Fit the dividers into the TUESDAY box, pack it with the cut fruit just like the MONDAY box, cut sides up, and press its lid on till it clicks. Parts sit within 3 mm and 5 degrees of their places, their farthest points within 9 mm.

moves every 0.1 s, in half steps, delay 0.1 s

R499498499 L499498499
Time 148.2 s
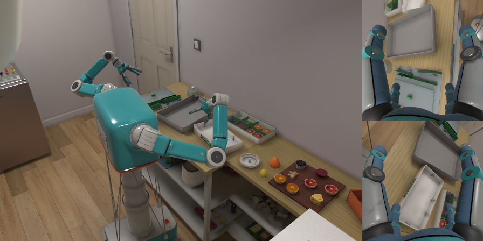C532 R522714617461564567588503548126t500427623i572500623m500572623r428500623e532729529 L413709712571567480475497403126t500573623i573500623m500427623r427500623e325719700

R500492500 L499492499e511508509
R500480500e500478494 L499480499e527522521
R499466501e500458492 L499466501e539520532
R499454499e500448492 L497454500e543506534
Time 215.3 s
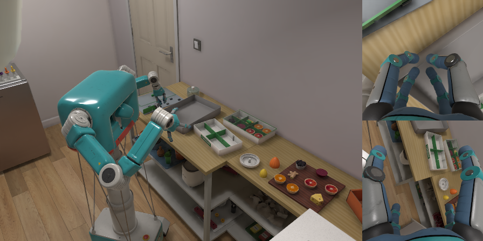C532 R486688540517564575597503475126t500427623i572500623m500572623r428500623e430698466 L453765731521597513546478586020t500517623i517500623m500484623r483500623e374729706

L412504534489450500500
L434502525492462500500
L461500515496476499500
L483500506
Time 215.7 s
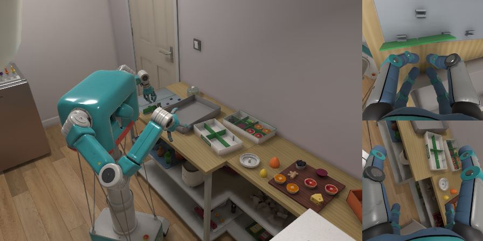C532 R486688540517564575597503475126t500427623i572500623m500572623r428500623e430698466 L434766738516598512511487598020t500517623i517500623m500484623r483500623e365729697

L496500502501498501500
hold
hold
L504518504
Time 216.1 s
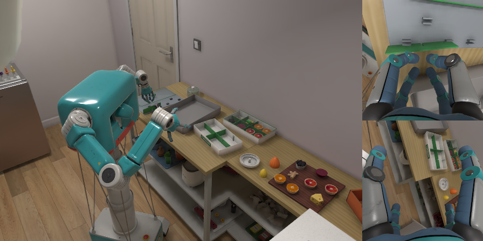C532 R486688540517564575597503475126t500427623i572500623m500572623r428500623e430698466 L432766738516598512506487599020t500517623i517500623m500484623r483500623e364729695

L506538508499500501500
L507546510
L507544510
L506538506
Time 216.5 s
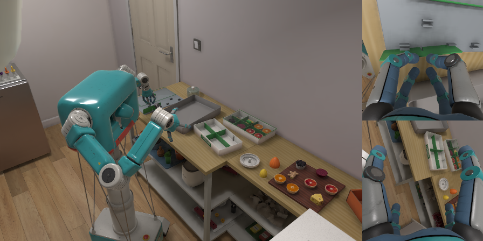C532 R486688540517564575597503475126t500427623i572500623m500572623r428500623e430698466 L433774740515598511506487599020t500517623i517500623m500484623r483500623e366732695

L504530504
L503526503
L503522503
L501512501
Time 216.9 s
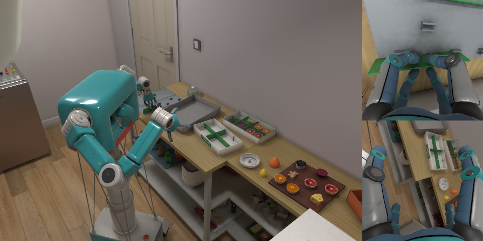C532 R486688540517564575597503475126t500427623i572500623m500572623r428500623e430698466 L434781741515598512506487599020t500517623i517500623m500484623r483500623e368734693

hold
hold
Lt500496500i496500500m500504500r504500500
Lt500495500i495500500m500505500r505500500
Li495500500r505500500
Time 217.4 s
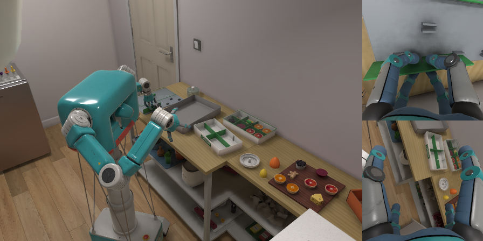C532 R486688540517564575597503475126t500427623i572500623m500572623r428500623e430698466 L434782741515598512506487599017t500515623i515500623m500485623r484500623e368734693

Lt500495500i494500500m500505500r506500500
Lt500495500i494500500m500505500r506500500
Lt500495500i494500500m500505500r506500500
Lt500499499i497500499m500501499r502500499
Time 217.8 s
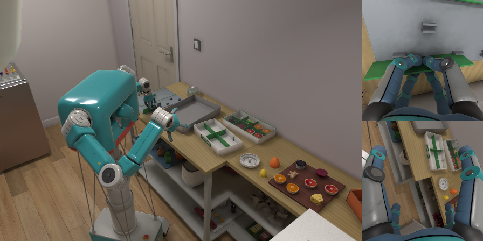C532 R486688540517564575597503475126t500427623i572500623m500572623r428500623e430698466 L434782741515598512506487599006t500509624i510500625m500490624r490500625e368734693

Lt500491494i485500490m500514491r515500490
Lt500482487i473500479m500526480r527500479
Lt500476482i467500471m500533472r533500471
Lt500478484m500531474
L500494500i469500473r531500473
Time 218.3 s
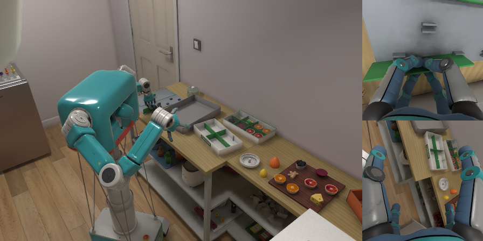C532 R486688540517564575597503475126t500427623i572500623m500572623r428500623e430698466 L434783741515598512506487599001t500507622i507500622m500492622r492500622e368734693

L500490500
L500488500
L500488500
L499490499
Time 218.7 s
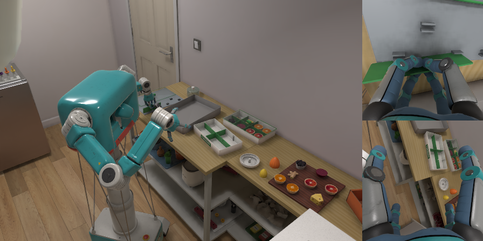C532 R486688540517564575597503475126t500427623i572500623m500572623r428500623e430698466 L434781741515598511506488599001t500507622i507500622m500492622r493500622e368733694

hold
hold
hold
L501494501499498501500
L501492501499498504500
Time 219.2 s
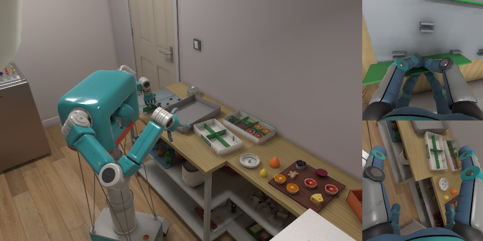C532 R486688540517564575597503475126t500427623i572500623m500572623r428500623e430698466 L434781741515598511506488599001t500507622i507500622m500492622r493500622e368733694

L501492501499500504500
L500492503496500504500
L500492503496500504500
L501494501
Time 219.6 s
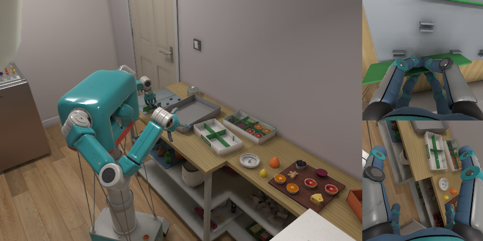C532 R486688540517564575597503475126t500427623i572500623m500572623r428500623e430698466 L435780741511599508507491599001t500507622i507500622m500492622r492500622e370733698

L501496501499498501500
hold
L499498501500500500500
hold
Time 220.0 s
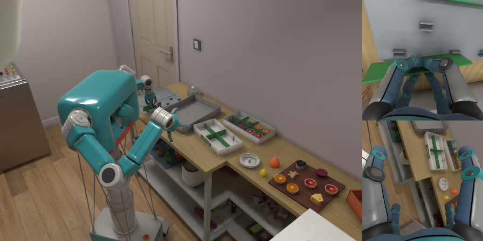C532 R486688540517564575597503475126t500427623i572500623m500572623r428500623e430698466 L435779741510599507506492599001t500507622i507500622m500492622r492500622e370732698

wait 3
L499498499
hold
hold
L499498501500504500500
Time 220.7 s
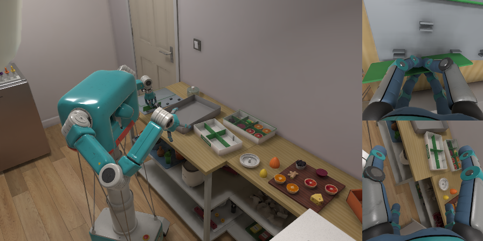C532 R486688540517564575597503475126t500427623i572500623m500572623r428500623e430698466 L435780741510599508507492599001t500507622i507500622m500492622r492500622e370732698

L497498503500506500500
L497494503500508500500i468500472m500530475
L497490503500508500500
L497484503
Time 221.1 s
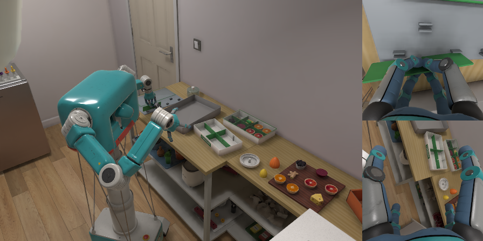C532 R486688540517564575597503475126t500427623i572500623m500572623r428500623e430698466 L434779742510599507512492599001t500507622i507500622m500492622r493500622e369731699

L499476501
L500462500
L501446499e499490513
L507432496e502488518
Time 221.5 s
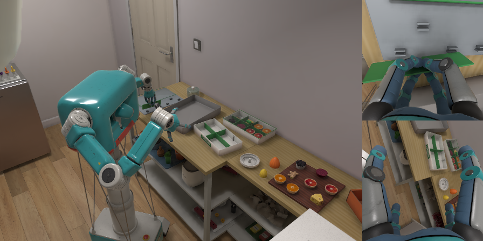C532 R486688540517564575597503475126t500427623i572500623m500572623r428500623e430698466 L434774742510599507513492599001t500507622i507500622m500492622r493500622e369730700

L518426490
L543438475e522480541
L573456459499502499500e535476553
L594474449e551472563
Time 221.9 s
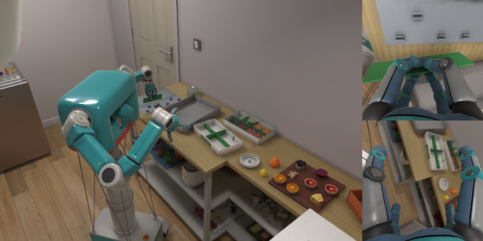C532 R486688540517564575597503475126t500427623i572500623m500572623r428500623e430698466 L439760739510599507513492599001t500507622i507500622m500492622r493500622e371726706

L602488443499504499500e565470565
L606494441e578464566
L606494441500502497500e592472558
L603492441500502497500e600474549
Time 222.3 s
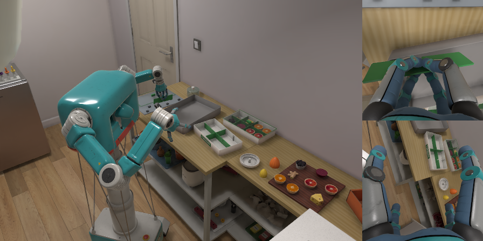C532 R486688540517564575597503475126t500427623i572500623m500572623r428500623e430698466 L460757728511599507515492598001t500507622i507500622m500492622r493500622e385719721

L603492441e610486533
L603494441499502499500
L603494438500504497500e616494509
L601494436e616482506
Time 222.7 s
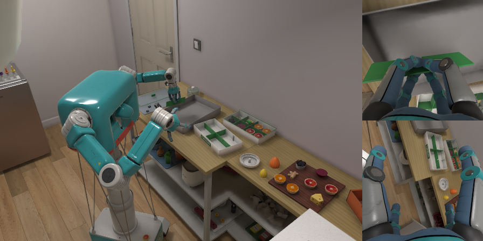C532 R486688540517564575597503475126t500427623i572500623m500572623r428500623e430698466 L486756713512599506517492598001t500507622i507500622m500492622r493500622e415716728

L596494434e614492491
L593494432499504499500e610508472
L592496427e607516461
L589498422500504497500e602518451
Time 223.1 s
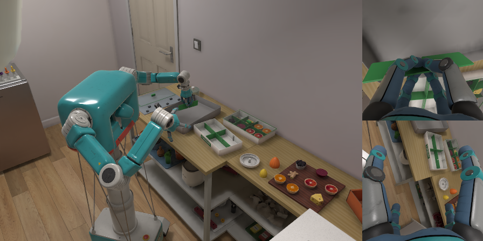C532 R486688540517564575597503475126t500427623i572500623m500572623r428500623e430698466 L508755698512599506520491598001t500507622i507500622m500492622r493500622e439716724

L586498416e599512446
L582498412500504497500e595496447
L577500411e588496440
L572500408499504499500
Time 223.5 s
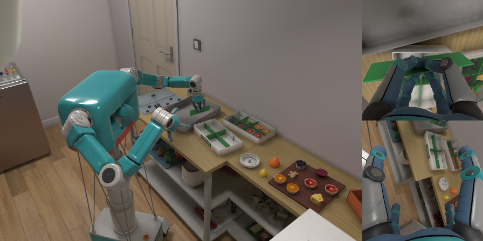C532 R486688540517564575597503475126t500427623i572500623m500572623r428500623e430698466 L526756679513599507523490597001t500507622i507500622m500492622r493500622e460717711

L566502402
L562502398500504497500
L560502397500504497500
L559504398500504497500
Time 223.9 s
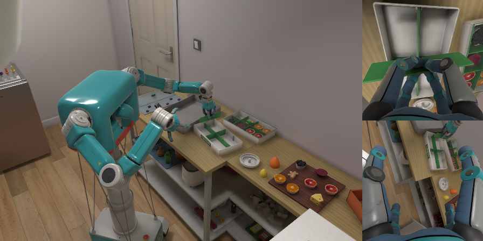C532 R486688540517564575597503475126t500427623i572500623m500572623r428500623e430698466 L541757658514599506525490596001t500507622i507500622m500492622r493500622e476717693

L557506397500504497500
L553512404
L546520417499504499500
L529528447t500480485i468500471
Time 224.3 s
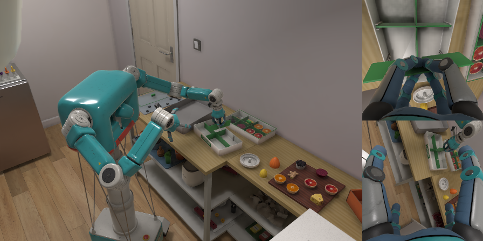C532 R486688540517564575597503475126t500427623i572500623m500572623r428500623e430698466 L552759638515599506527490596001t500507622i507500622m500492622r493500622e485715677

L511532477
L501520496500500497500
hold
hold
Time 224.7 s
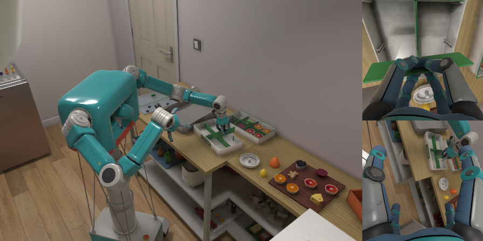C532 R486688540517564575597503475126t500427623i572500623m500572623r428500623e430698466 L556765630516599506529490595001t500507622i507500622m500492622r493500622e487715668

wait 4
L499496501
hold
hold
hold
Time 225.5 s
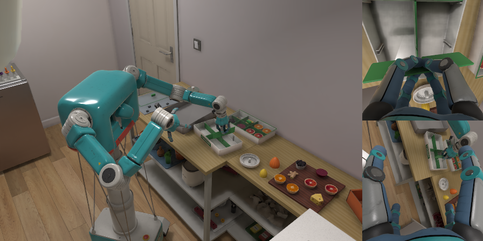C532 R486688540517564575597503475126t500427623i572500623m500572623r428500623e430698466 L556765631516599506529490595001t500507622i507500622m500492622r493500622e487715669

L494508500500502503500
L490522502499502504500
L492524500
L496518502499500501500
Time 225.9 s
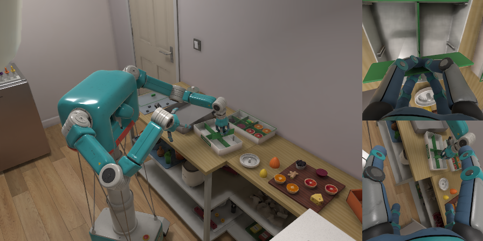C532 R486688540517564575597503475126t500427623i572500623m500572623r428500623e430698466 L555768631514599505530491595001t500507622i507500622m500492622r493500622e486716668

L501508501
L503502503
L501500501503500494500
L496504499504500490500
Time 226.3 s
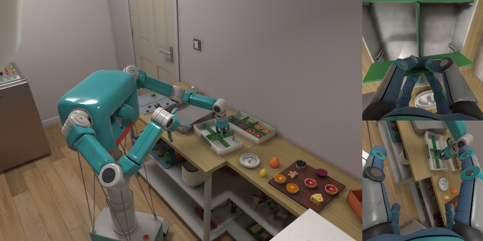C532 R486688540517564575597503475126t500427623i572500623m500572623r428500623e430698466 L555771631514599505530491595001t500507622i507500622m500492622r493500622e486716667

L493504499505500491500
L496502499504500493500
L499500499
L497504500
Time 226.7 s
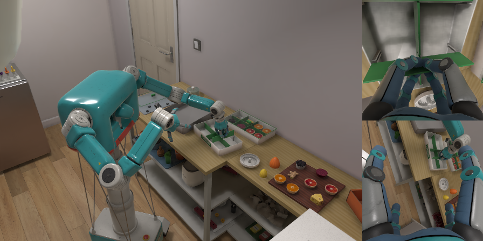C532 R486688540517564575597503475126t500427623i572500623m500572623r428500623e430698466 L555772631520598508529486595001t500507622i507500622m500492622r493500622e485718669

L496508502
L496512502
L497514500
L497514500i467500470m500529476
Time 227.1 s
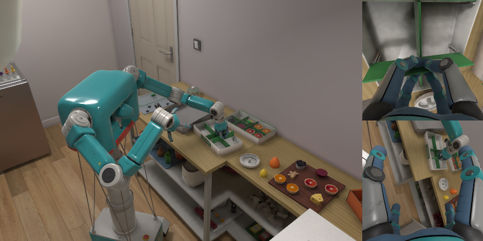C532 R486688540517564575597503475126t500427623i572500623m500572623r428500623e430698466 L555774631520598508529487595001t500507622i507500622m500492622r493500622e484719668

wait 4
L497496500t500484490i474500479m500523484r525500481
Lt500494497i490500494m500509495r510500495
Lt500501500i501500500m500499500r499500500
Lt500502500i502500500m500498500r498500500
Lt500503499i503500499m500497499r497500499
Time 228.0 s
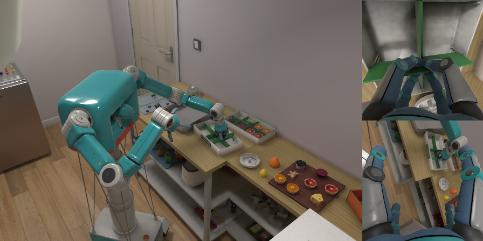C532 R486688540517564575597503475126t500427623i572500623m500572623r428500623e430698466 L555775630520598508529487595004t500508622i508500623m500491622r491500623e484719668

hold
Li502500500m500498500
Lt500501500i502500501
L499494501
L497484500501500499500
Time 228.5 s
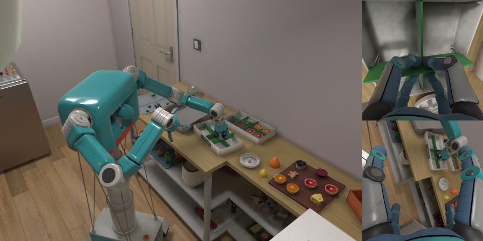C532 R486688540517564575597503475126t500427623i572500623m500572623r428500623e430698466 L555775630520598508529487595009t500511622i511500622m500488622r488500622e484720668

L497472500503500494500t500499500
L494468497508500486500
L489474495514500480500t500500501i501500500r499500500e496500521
L487480493515500478500e500492523
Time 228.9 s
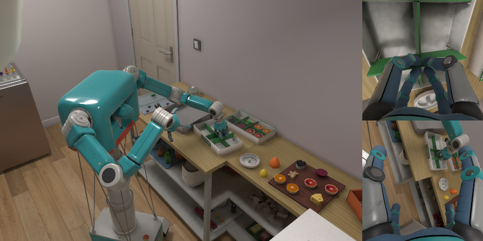C532 R486688540517564575597503475126t500427623i572500623m500572623r428500623e430698466 L554771630525596511528482594009t500511622i512500623m500488622r488500622e484719670

L490484496512498481500t500502501i502500500m500499501r498500501e503488520
L494490497507500487500t500502500m500498501e503492511
hold
L499498501500500500500t500502500
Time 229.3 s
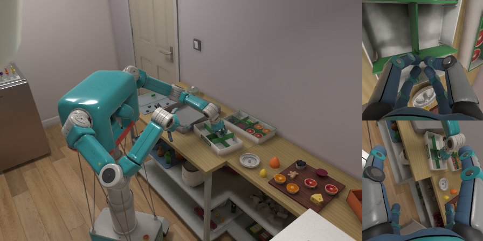C532 R486688540517564575597503475126t500427623i572500623m500572623r428500623e430698466 L553768630537591519524470592012t500512623i513500623m500487623r487500623e484718674

hold
Lt500497500i497500500m500504500r504500500
Li496500500
Lt500496500i496500500m500505500r505500500
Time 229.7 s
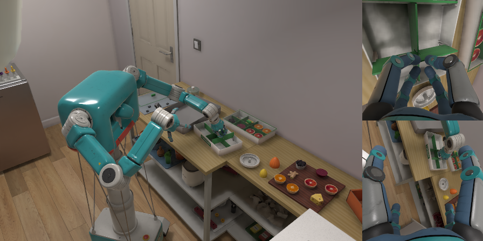C532 R486688540517564575597503475126t500427623i572500623m500572623r428500623e430698466 L553768630537591519524470592013t500514623i513500623m500487623r487500623e484718674

Lt500496501i495500500m500505500r505500500
Lt500496501i495500500m500505500r505500500
Lt500496500i495500500m500505500r505500500
Lt500494500i494500500m500506500r506500500
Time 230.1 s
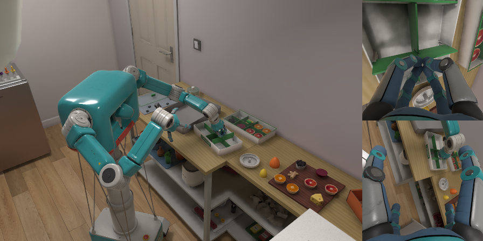C532 R486688540517564575597503475126t500427623i572500623m500572623r428500623e430698466 L553768630537591519524470592004t500509624i509500623m500492624r492500624e484718674

L497500500t500496498i496500497m500505497r505500497
L497506500t500494497i492500496m500509495r509500495
L499514501t500493496i491500495m500510495r510500495
L499518501t500493497m500509496
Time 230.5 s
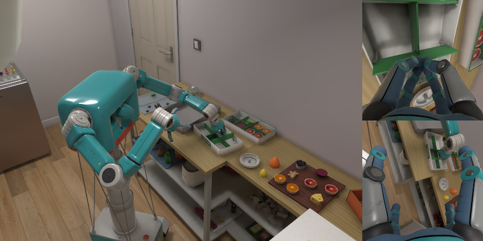C532 R486688540517564575597503475126t500427623i572500623m500572623r428500623e430698466 L553769630537591519524470592001t500507624i508500624m500493624r493500624e484718674

L497522500
L499520501i492500496e500500497
L500522503e504494498
L499522501t500494497m500508496r509500495e504496498
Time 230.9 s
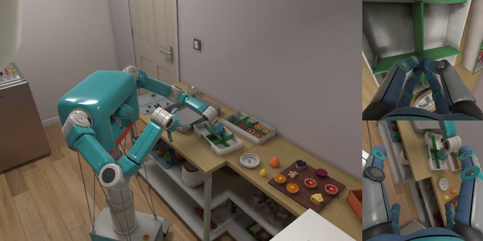C532 R486688540517564575597503475126t500427623i572500623m500572623r428500623e430698466 L553774629537591519524470592000t500507624i507500624m500494624r493500625e483719673

L499518501
L499514501
L499510501
Lm500507496r508500496
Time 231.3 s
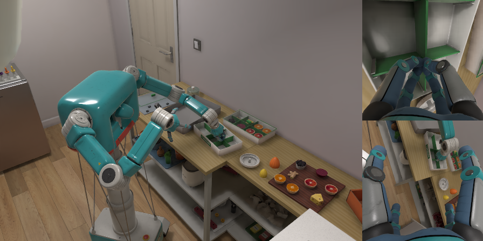C532 R486688540517564575597503475126t500427623i572500623m500572623r428500623e430698466 L553777629538591519524470592000t500507624i507500624m500494624r493500625e484718673

Li493500497
Lt500495497
Li493500496
L497512503
Lr507500496
L499508501t500498498i497500498m500503498r503500497
L501500499t500504499i504500499m500496499r496500498
L500496497t500508499i508500500m500491500r492500499
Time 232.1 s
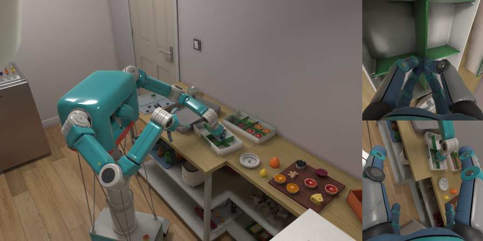C532 R486688540517564575597503475126t500427623i572500623m500572623r428500623e430698466 L553777629538591519524470592001t500507624i507500623m500493624r492500624e484718673

L499490499t500508499i509500500m500490500r492500499
L500466500500502500500t500505500i508500501m500493500r494500500
L507440507500508497500t500504500i506500500m500495500r495500500
L533428526496528490500t500511500i511500500m500489500r489500500
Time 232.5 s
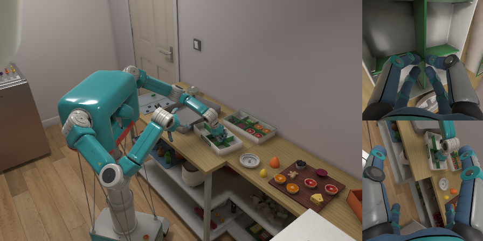C532 R486688540517564575597503475126t500427623i572500623m500572623r428500623e430698466 L553774629537591519525470592017t500515623i515500623m500485623r485500623e484717673

L558424547491550486500t500518500i518500500m500482500r482500500
L565420559492564479500t500524500i524500500m500476500r475500500
L559420562494566472500r481500500
L545426563495564468500t500509500i511500500
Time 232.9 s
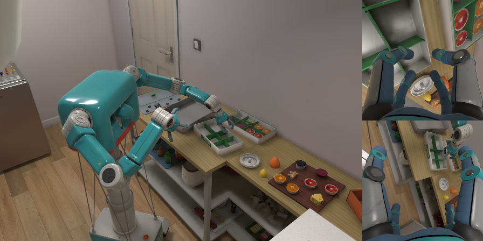C532 R486688540517564575597503475126t500427623i572500623m500572623r428500623e430698466 L566757639552585497554470578057t500536623i535500623m500466623r466500623e483707692

L534434563492560465500t500503500
L520446560485552461500
L508458558477540458500
L504468551468524458500
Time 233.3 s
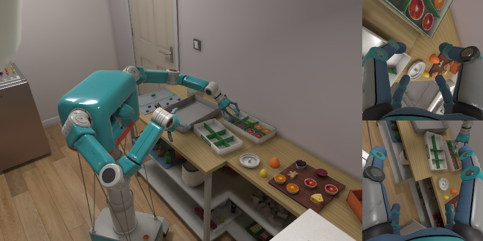C532 R486688540517564575597503475126t500427623i572500623m500572623r428500623e430698466 L573744651566567465572458555070t500542623i542500623m500458623r458500623e473703708

L504472545461510460500
L505472541457496461500
L511466538457484461500
L515460534458476465500
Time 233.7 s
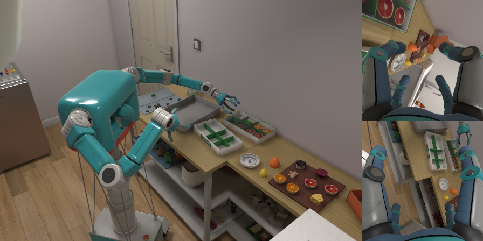C532 R486688540517564575597503475126t500427623i572500623m500572623r428500623e430698466 L574738659577536448564456563070t500542623i542500623m500458623r458500623e465709712

L518454531461472468500
L519452526465470472500
L519450521468470478500
L520444514470472482500
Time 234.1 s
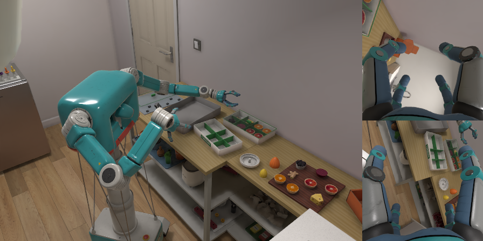C532 R486688540517564575597503475126t500427623i572500623m500572623r428500623e430698466 L580727668593500462536468588070t500542623i542500623m500458623r458500623e460725705

L519444510471472484500
L517444508473472488500
L517446505473472491500
L517446502473472496500
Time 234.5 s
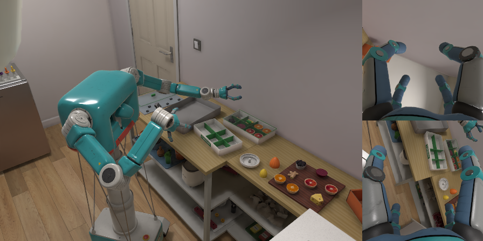C532 R486688540517564575597503475126t500427623i572500623m500572623r428500623e430698466 L584715670598485484514485598070t500542623i542500623m500458623r458500623e465719705

L515448495472474501500
L513452493470474508500
L510462490468474513500
L504478490467476526500e532470484
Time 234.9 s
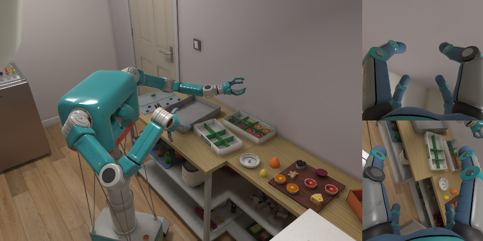C532 R486688540517564575597503475126t500427623i572500623m500572623r428500623e430698466 L588705670599487507494507600070t500542623i542500623m500458623r458500623e472715701

L496500490465480539500
L484530493467484549500
L472558498469488556500
L459576505473492560500
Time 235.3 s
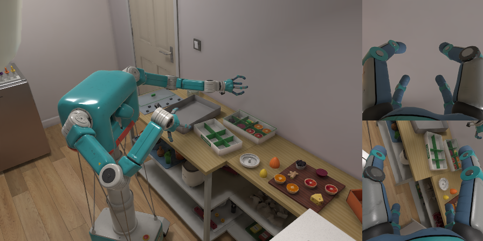C532 R486688540517564575597503475126t500427623i572500623m500572623r428500623e430698466 L586709668596521520475525594070t500542623i542500623m500458623r458500623e476710699

L449588510476494563500
L438594515479496563500
L430594518480498561500
L421586519481500560500
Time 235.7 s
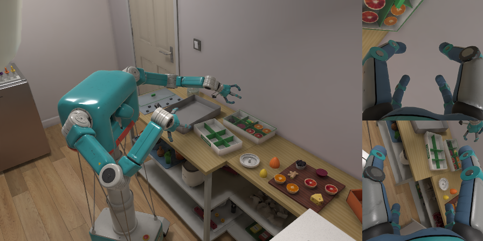C532 R486688540517564575597503475126t500427623i572500623m500572623r428500623e430698466 L575730670575564516460525588070t500542623i542500623m500458623r458500623e474709702

L414580520481500560500
L411570520483500558500
L413562519484500554500
L430546516488500541500
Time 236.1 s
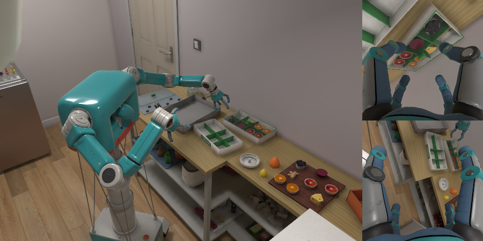C532 R486688540517564575597503475126t500427623i572500623m500572623r428500623e430698466 L558746674545589507453517586070t500542623i542500623m500458623r458500623e471710706

L451530511492500528500
L472514506496500516500
L489502503
L499498501
